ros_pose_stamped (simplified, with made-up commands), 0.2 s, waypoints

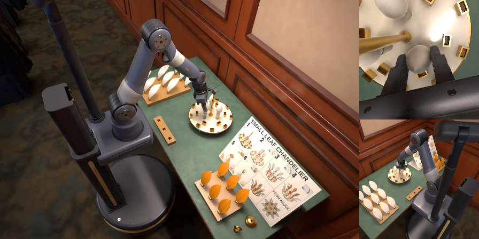R 503 -58 129, 22 -19 -96, -65 -76 0, 34. Base. Camera -55 -752 1096, 31 55 -78, 88 -48 1
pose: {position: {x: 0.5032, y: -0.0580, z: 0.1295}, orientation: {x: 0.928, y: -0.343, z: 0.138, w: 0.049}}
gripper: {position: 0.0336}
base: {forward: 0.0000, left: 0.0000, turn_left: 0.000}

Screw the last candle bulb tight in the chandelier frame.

pose: {position: {x: 0.5038, y: -0.0569, z: 0.1297}, orientation: {x: 0.835, y: -0.531, z: 0.125, w: 0.073}}
gripper: {position: 0.0436}
base: {forward: 0.0002, left: -0.0003, turn_left: 0.000}
